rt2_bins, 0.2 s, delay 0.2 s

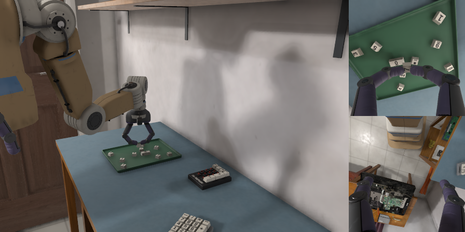R 283 25 336, 0 0 -100, 0 100 0, 126, tips 0 -74 146, 0 74 147. L -113 626 51, -1 0 -100, -52 -86 0, 9, tips 0 14 130, 0 -12 131. Base. Camera 740 -11 514, -68 66 -31, 69 72 0

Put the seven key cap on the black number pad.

0 128 128 128 128 128 128 0 128 128 128 128 128 128 175 144 128 128 129 140 255 128 128 128 128 128 128 128 128 128
